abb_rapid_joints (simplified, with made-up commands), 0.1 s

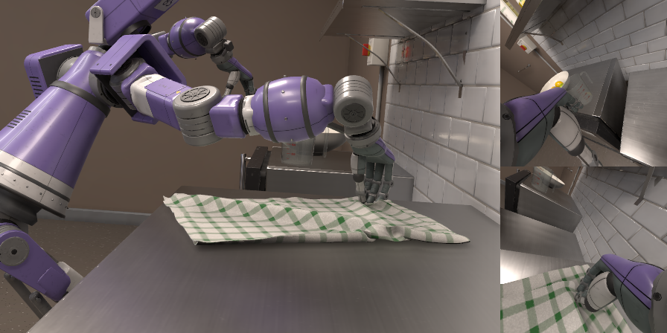R joints -13 74 71 51 100 -84 -63, 292 -714 928, 4 1 -100, 99 17 4, 0, tips 19 42 122, 22 56 124, 8 51 126, -12 48 122. L joints 140 8 -82 101 73 -99 91, 475 -96 1074, 0 0 -100, -100 0 0, 96, tips 15 12 123, 21 -106 124, 4 -106 125, -13 -107 122. Torso joints 358. Camera -613 -1390 1144, 66 74 -15, 75 -66 6
T_ROB_R: MoveAbsJ [-13.2,74.0,71.0,51.3,100.1,-84.3,-62.7], v10, fine, tool0;
T_ROB_R: g_MoveTo 0.0;
T_ROB_R: Set_thumb [19.2,41.7,122.4];
T_ROB_R: Set_index [21.9,56.1,124.1];
T_ROB_R: Set_middle [8.3,50.6,126.4];
T_ROB_R: Set_ring [-12.3,48.4,121.6];
T_ROB_L: MoveAbsJ [140.4,7.7,-81.9,101.1,73.4,-98.7,91.0], v10, fine, tool0;
T_ROB_L: g_MoveTo 96.0;
T_ROB_L: Set_thumb [15.1,12.0,123.1];
T_ROB_L: Set_index [21.1,-105.7,124.2];
T_ROB_L: Set_middle [4.0,-106.2,125.3];
T_ROB_L: Set_ring [-12.5,-106.9,121.6];
Set_torso [358.2];

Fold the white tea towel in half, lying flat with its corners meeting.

T_ROB_R: MoveAbsJ [-13.3,74.5,72.7,51.5,99.2,-85.4,-61.8], v80, fine, tool0;
T_ROB_R: Set_thumb [19.2,67.6,108.8];
T_ROB_R: Set_index [20.1,42.0,117.8];
T_ROB_R: Set_middle [4.7,37.8,119.2];
T_ROB_R: Set_ring [-12.3,49.1,121.6];
